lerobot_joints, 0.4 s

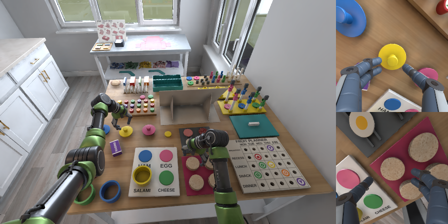R joints -1 5 111 -147 91 -50, 513 -156 942, 0 0 -100, -52 -85 0, 83, tips 0 -51 146, 12 49 147, -12 49 147. L joints 8 47 45 38 -76 109, 758 244 942, 1 -1 -100, 51 -86 1, 44, tips 0 31 145, 12 -30 146, -12 -30 146. Torso joints 683. Base. Camera 116 -3 1691, 70 -3 -71, -5 -100 0
{"right_j1.pos": -0.5, "right_j2.pos": 4.6, "right_j3.pos": 110.8, "right_j4.pos": -146.8, "right_j5.pos": 91.2, "right_j6.pos": -50.0, "right_grip.pos": 66, "right_thumb_x.pos": 0.0, "right_thumb_y.pos": -50.6, "right_thumb_z.pos": 145.7, "right_index_x.pos": 11.5, "right_index_y.pos": 49.3, "right_index_z.pos": 146.7, "right_middle_x.pos": -11.5, "right_middle_y.pos": 49.3, "right_middle_z.pos": 146.7, "left_j1.pos": 7.6, "left_j2.pos": 46.6, "left_j3.pos": 44.9, "left_j4.pos": 37.9, "left_j5.pos": -76.0, "left_j6.pos": 108.9, "left_grip.pos": 35, "left_thumb_x.pos": 0.0, "left_thumb_y.pos": 31.3, "left_thumb_z.pos": 145.2, "left_index_x.pos": 11.5, "left_index_y.pos": -30.2, "left_index_z.pos": 146.2, "left_middle_x.pos": -11.5, "left_middle_y.pos": -29.7, "left_middle_z.pos": 146.4, "t1.pos": 682.7, "forward.pos": 0.0, "left.pos": 0.0, "turn_left.pos": 0.0}

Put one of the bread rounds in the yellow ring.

{"right_j1.pos": -0.4, "right_j2.pos": 3.2, "right_j3.pos": 107.4, "right_j4.pos": -147.7, "right_j5.pos": 86.1, "right_j6.pos": -50.8, "right_grip.pos": 66, "right_thumb_x.pos": 0.0, "right_thumb_y.pos": -50.3, "right_thumb_z.pos": 145.0, "right_index_x.pos": 11.5, "right_index_y.pos": 49.8, "right_index_z.pos": 146.4, "right_middle_x.pos": -11.5, "right_middle_y.pos": 49.8, "right_middle_z.pos": 146.4, "left_j1.pos": 7.6, "left_j2.pos": 46.6, "left_j3.pos": 45.0, "left_j4.pos": 37.9, "left_j5.pos": -76.0, "left_j6.pos": 108.9, "left_grip.pos": 35, "left_thumb_x.pos": 0.0, "left_thumb_y.pos": 31.4, "left_thumb_z.pos": 145.1, "left_index_x.pos": 11.5, "left_index_y.pos": -30.5, "left_index_z.pos": 146.4, "left_middle_x.pos": -11.5, "left_middle_y.pos": -29.7, "left_middle_z.pos": 146.3, "t1.pos": 682.7, "forward.pos": -0.1, "left.pos": -0.2, "turn_left.pos": 0.0}
